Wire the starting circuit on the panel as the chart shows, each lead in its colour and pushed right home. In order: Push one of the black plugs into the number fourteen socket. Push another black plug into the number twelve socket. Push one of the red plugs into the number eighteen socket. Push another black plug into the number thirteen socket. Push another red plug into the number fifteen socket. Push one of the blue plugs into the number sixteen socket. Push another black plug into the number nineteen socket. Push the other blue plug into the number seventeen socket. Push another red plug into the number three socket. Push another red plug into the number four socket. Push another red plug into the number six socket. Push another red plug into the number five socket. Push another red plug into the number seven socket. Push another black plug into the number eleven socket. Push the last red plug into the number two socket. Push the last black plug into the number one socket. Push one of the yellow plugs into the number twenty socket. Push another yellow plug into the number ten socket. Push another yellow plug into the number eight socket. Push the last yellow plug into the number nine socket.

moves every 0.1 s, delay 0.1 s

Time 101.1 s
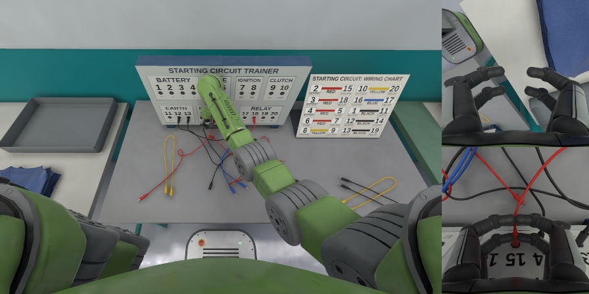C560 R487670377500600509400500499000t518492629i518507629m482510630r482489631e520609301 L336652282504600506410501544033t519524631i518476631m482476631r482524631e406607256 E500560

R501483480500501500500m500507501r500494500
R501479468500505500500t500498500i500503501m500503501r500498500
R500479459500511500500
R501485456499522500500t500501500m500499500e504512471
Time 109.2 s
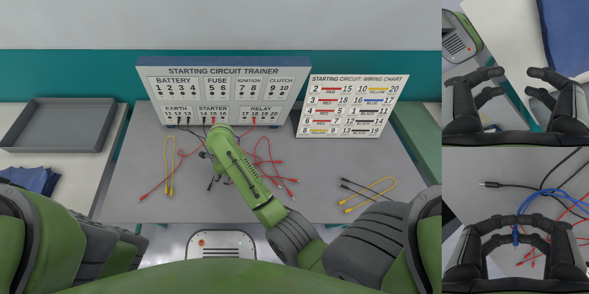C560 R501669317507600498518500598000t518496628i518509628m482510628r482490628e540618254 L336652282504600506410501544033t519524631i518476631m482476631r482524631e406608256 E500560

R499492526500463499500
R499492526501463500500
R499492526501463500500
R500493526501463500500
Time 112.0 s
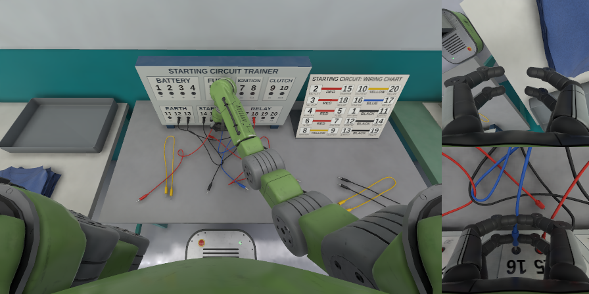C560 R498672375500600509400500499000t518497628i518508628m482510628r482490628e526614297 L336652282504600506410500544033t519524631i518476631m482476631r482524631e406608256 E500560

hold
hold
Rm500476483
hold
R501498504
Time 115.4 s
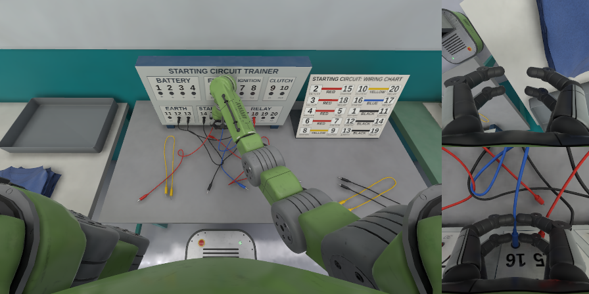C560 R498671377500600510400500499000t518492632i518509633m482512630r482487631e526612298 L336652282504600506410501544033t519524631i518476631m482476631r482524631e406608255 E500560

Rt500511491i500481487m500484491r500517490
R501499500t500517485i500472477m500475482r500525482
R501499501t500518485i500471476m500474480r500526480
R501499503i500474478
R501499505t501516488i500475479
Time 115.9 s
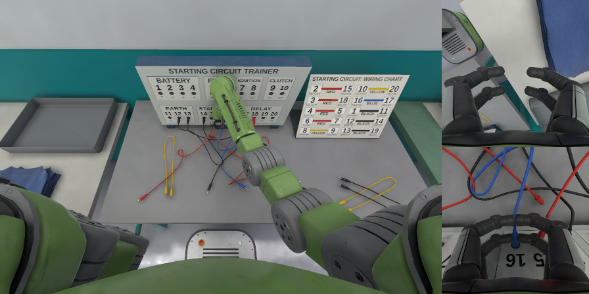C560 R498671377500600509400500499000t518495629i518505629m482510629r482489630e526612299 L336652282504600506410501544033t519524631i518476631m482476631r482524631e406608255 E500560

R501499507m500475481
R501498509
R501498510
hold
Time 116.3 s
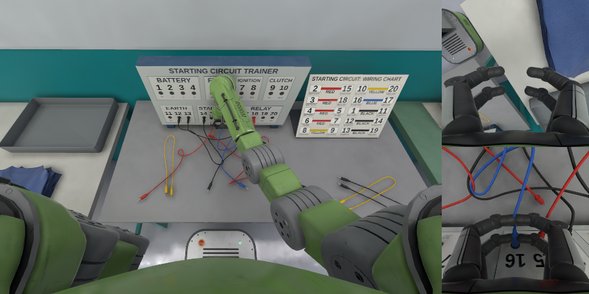C560 R498671379500600509400500499000t519495629i518505629m482510629r482489630e526611301 L336652283504600506410500544033t519524631i518476631m482476631r482524631e406608257 E500560

hold
hold
R502498505t500514490i500477482m500477484r500524483 L510501509500499500500t500493500i500506500m500505500r500495500
R502498501t500505496i500489492m500488493r500514492 L520503518500497500500
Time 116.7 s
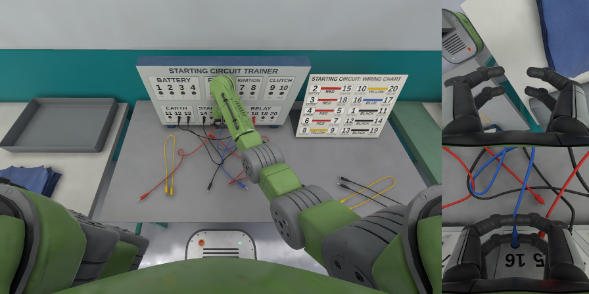C560 R498671379500600510400500499000t519495629i518505629m482510629r482489630e526611302 L337652283504600507410500544032t519524631i518476631m482476631r482524631e406608257 E500560

R502498500t500493501i500505500m500501500r500501499 L531505526499495500500m500505500r500495500
R501497498t500489502i500511501m500506502r500495501 L539506531499493500500i500504500m500505500r500495500
R501491491t500489503i500513502m500507502 L546506535500492500500t500499500
R501484481t500492502i500511502m500507502r500495501 L548507537500491500500t500499498i500507497m500507497r500493497
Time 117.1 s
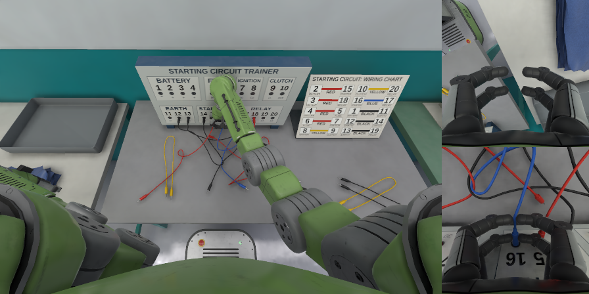C560 R498670377500600510400500499008t519487630i518511630m482513630r482487630e526612298 L350654293503600506407500536019t519517631i518482631m482482631r482518631e414612257 E500560

R501479466t500498500i500504500m500503500r500498500 L549508537500489500500t500501500i500501500m500501500r500499500
R501478454500501500500i500500499 L550508537499488499500t500499500
R507482445499502500500t500502500i500498500m500499500 L550508537499488499500t500500501i500498501m500498501
R517487444499503500500t500501500m500499500 L549507538500488500500
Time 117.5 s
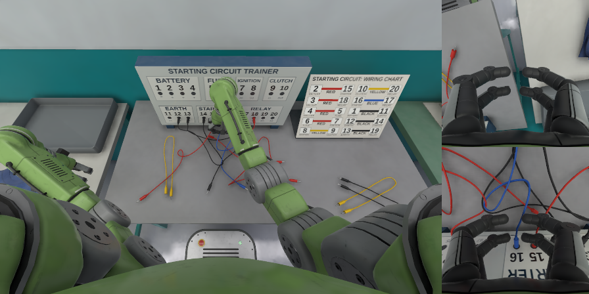C560 R499662362500599511400500500019t519483631i518517630m482517631r482484631e528616288 L369657309501600505402500521016t519517630i518484631m482484631r482516630e425618259 E500560

R536493456498504500500i500499500 L550508540500488500500
R553495472498504500500t500497500i500503500m500503500r500497500 L550507540500487499500
R564496487498505500500t500492500i500508500m500508500r500492500e523507483 L550507540499487499500e506504508
R566497495498505500500 L550507538499486499500
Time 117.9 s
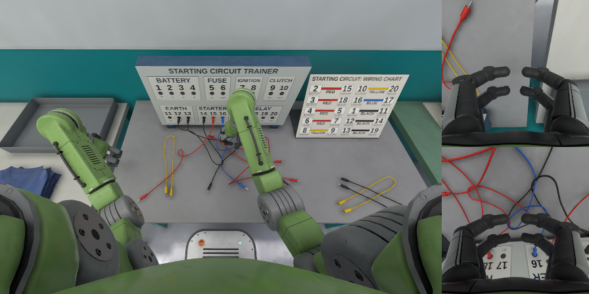C560 R515659348500599511400499505020t519482631i518518631m482518631r482482630e537621273 L389661326500600504400500503017t519517631i518484631m482484631r482516631e431623264 E500560

R567497498499505500500 L553506534500486500500
R567497498499505499500 L556505528500486500500
R566497497499505499500 L559504518500486499500
R566496497499506499500 L561502511500486499500
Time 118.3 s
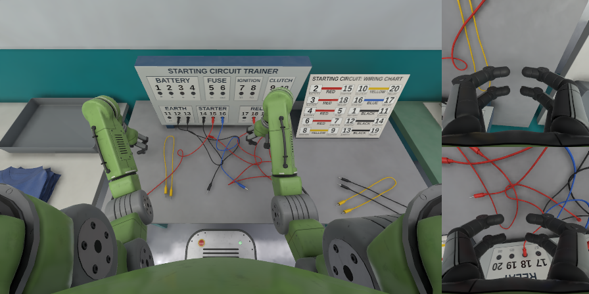C560 R541658347500600509401499512032t519476631i518524631m482524631r482476631e545622268 L410664339499600502401500484017t519517631i518484631m482484631r482516631e437624269 E500560

R567496497500506499500 L563501505500485499500
R567497497500506499500 L563500501499486499500e517501497
R566498496500506499500e520502509 L563501499499486498500e517496496
R566496494500506499500 L563500498499486498500e516496499
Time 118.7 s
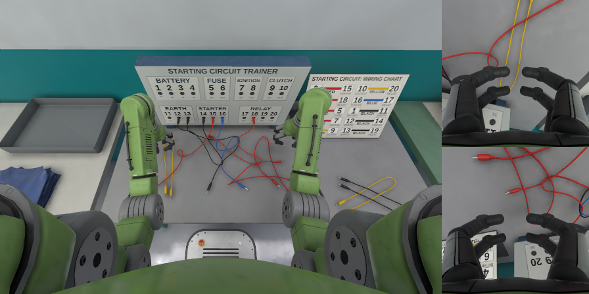C560 R568657346501600508402499521033t519476631i518524631m482524631r482476631e552622270 L436665342499600501407500464017t519517631i518484631m482484631r482516631e444627269 E500560

R564496486500506499500 L563500498499486498500e516498501
R561496478500506499500 L563499499499486499500e516498505
R557497468499506499500e516496490 L563500498499487499500e517500507
R553496462499506499500e513493486 L563500498499487498500e518502510
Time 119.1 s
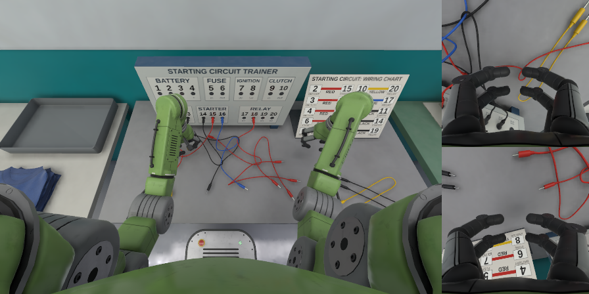C560 R594656340501600508404499529033t519476631i518524631m482524631r482476631e560622271 L462665341500600499416499446017t519517631i518484631m482484631r482516631e451625268 E500560

R550496457500506499500e511493484 L562499499500488498500e520502512
R548496455500506499500e511495485 L562501499500488498500e522501513
R547497455499506500500e512493487 L562504498500489498500
R547496455499505500500 L562507499500489498500
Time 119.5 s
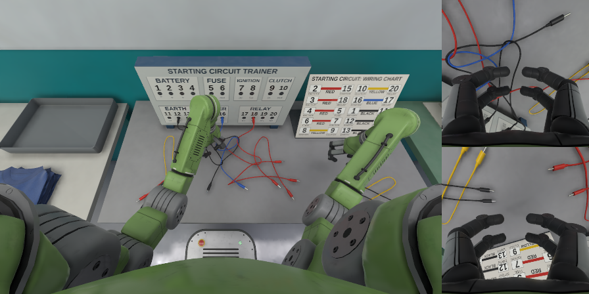C560 R615654323502600508407499536033t519476631i518524631m482524631r482476631e565619265 L488666341501600498426500432017t519517631i518484631m482484631r482516631e459626273 E500560

R547497455499505499500 L559514499500490498500
R548496455499505499500 L555520500500491498500
R548496455499505499500 L546524499500493498500
R547496455500504499500 L536522499500494498500
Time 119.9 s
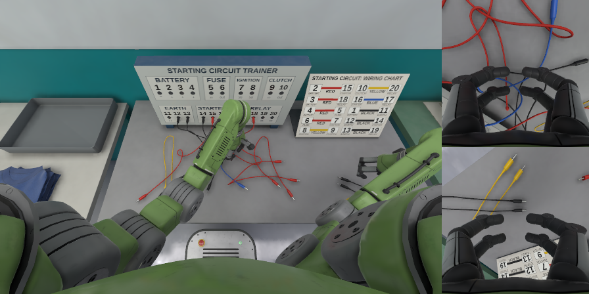C560 R635653305502600507410499543033t519476631i518524631m482524631r482476631e571616261 L511672341502600498436499423017t519517631i518484631m482484631r482516631e469626278 E500560

R543496458500503499500 L524518500
R538496462499503499500 L515512500
R531496469499502499500 L507506500501500499500
R522497478
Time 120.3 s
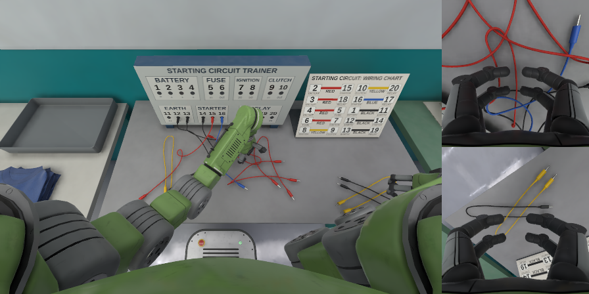C560 R652652289502600507412499547033t519476631i518524631m482524631r482476631e581614258 L521679341503600498439500421017t519517631i518484631m482484631r482516631e474626280 E500560

R511498488
R503498495
hold
R499499500
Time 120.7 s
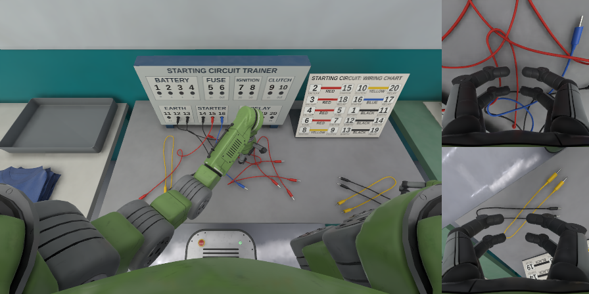C560 R657651285503600506412499547033t519476631i518524631m482524631r482476631e586613257 L521679341503600498439500420017t519517631i518484631m482484631r482516631e474626280 E500560

hold
hold
hold
R498498499 L498499499
R497498499
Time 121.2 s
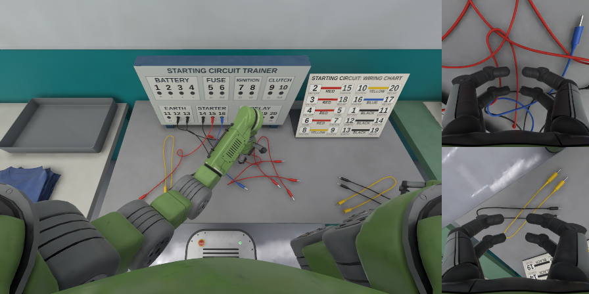C560 R657652285503600506412500547033t519476631i518524631m482524631r482476631e586613257 L521679341503600498439500420017t519517631i518484631m482484631r482516631e474626280 E500560

hold
L498500499
hold
hold
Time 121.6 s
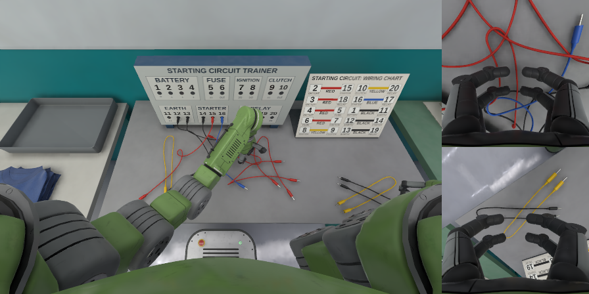C560 R657651285503600506412500547033t519476631i518524631m482524631r482476631e586613257 L521679342503600498439500420017t519517631i518484631m482484631r482516631e474626280 E500560

L499507499500498500500
L498515498500496500500
L498520497500495500500
L498519498500495499500
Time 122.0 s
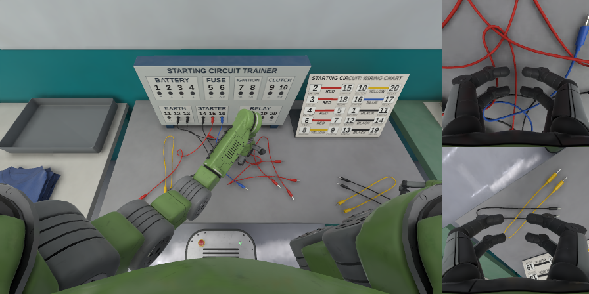C560 R657651285503600506412500547033t519476631i518524631m482524631r482476631e585613257 L521683341503600498442500418017t519517631i518484631m482484631r482516631e474627280 E500560

L498517499
L499513499
L499510499501500500500
L499507498
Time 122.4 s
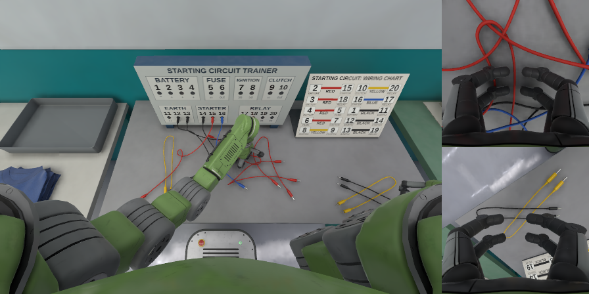C560 R657651285503600506412500547033t519476631i518524631m482524631r482476631e586613257 L521690341504600498445500416017t519517631i518484631m482484631r482516631e473628279 E500560

L499504499
hold
Lr500501501
Lt500496500i500503500m500502501r500498501
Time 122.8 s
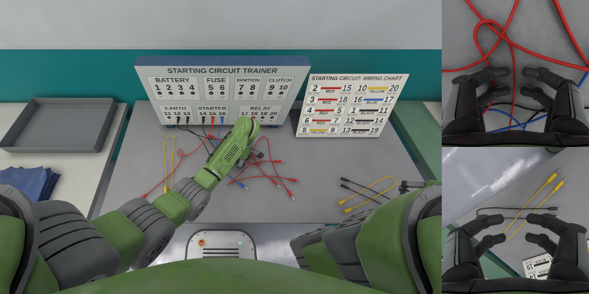C560 R657651285503600506412500547033t519476631i518524631m482524631r482476631e586613257 L521691342503600499445501416017t519517631i518484631m482484630r482516630e474628280 E500560

Lt500494500i500505500m500504501r500496501
Li500505500
Lt500496500i500505500m500505501r500496501
Lt500497500i500505500m500505501r500496501
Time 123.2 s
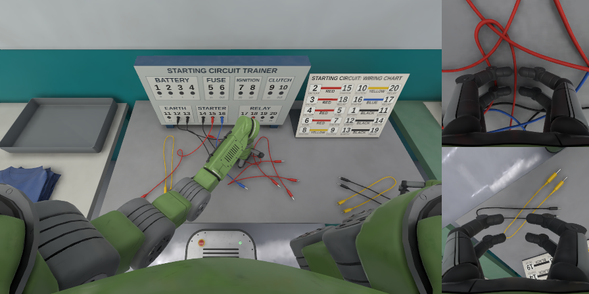C560 R657651285503600506412500547033t519476631i518524631m482524631r482476631e586613257 L521691342503600499445501416007t519511631i518488631m482487630r482513630e474628279 E500560

Lt500497500i500505500r500496501
Lt500496500i500505500m500505500r500495500
Lt500496500i500505500m500505500r500495500
Lt500496500i500506500m500505500r500495500
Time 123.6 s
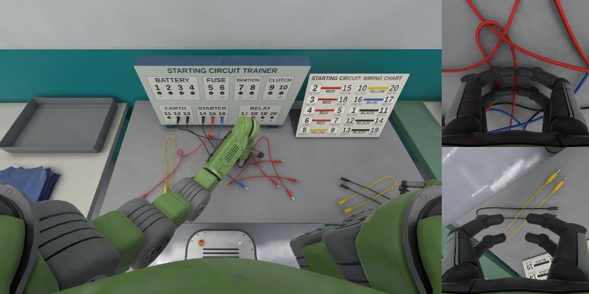C560 R657651285503600506412500547033t519476631i518524631m482524631r482476631e586613257 L521691342503600499445501416000t519508631i518493631m482491630r482508630e474628279 E500560

Lt500500499i500501499m500505500r500495500
L498503497m500506500r500495500
Lt500495496i500508495m500506496r500494496
Lt500488492i500518487m500517488r500484488
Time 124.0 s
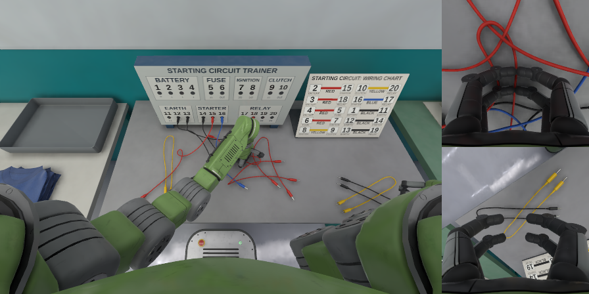C560 R657651285503600506412500547033t519476631i518524631m482524631r482476631e586613257 L521691342503600499445501416000t519508631i518494631m482492632r482507632e474628279 E500560

Lt500482487i500526479m500525479r500475479
Lt500480485i500528476m500527478r500474478
hold
L498501498
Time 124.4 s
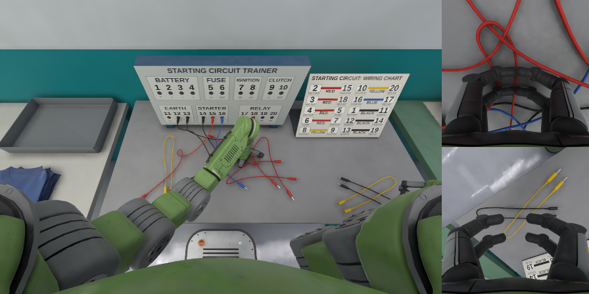C560 R657651285503600506412500547033t519476631i518524631m482524631r482476631e586613257 L521691342504600499445501416000t519507631i518494631m482492630r482506630e473628279 E500560

L498495498
L499489497
L501483497m500527478
L503481495
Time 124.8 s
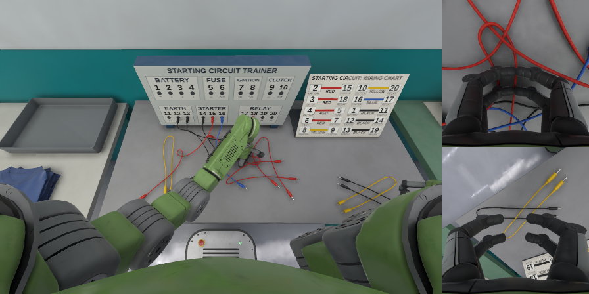C560 R657651285503600506412500547033t519476631i518524631m482524631r482476631e585613257 L521688341503600499445501416000t519507631i518494631m482493630r482506630e473628279 E500560

L506483493i500529475
L507488492
L505493494
hold
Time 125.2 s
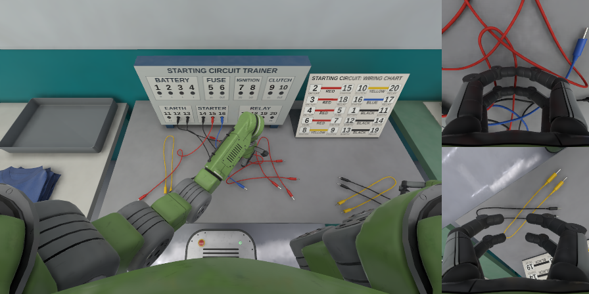C560 R657651285503600506412500547033t519476631i518524631m482524631r482476631e586613257 L523682339503600499445501416000t519507632i518494632m482493630r482506630e474628278 E500560

Lt500481483
Lr500474478
hold
hold
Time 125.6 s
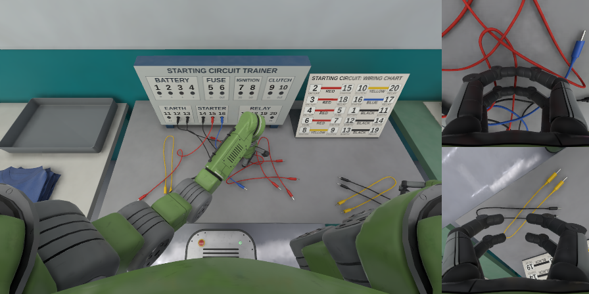C560 R657651285503600506412500547033t519476631i518524631m482524631r482476631e586613257 L523682338503600498445501416000t519507632i518494632m482493630r482506630e475627278 E500560

L502494496
L507491491500501500500
L514493482500503500500
L520499474500504500500
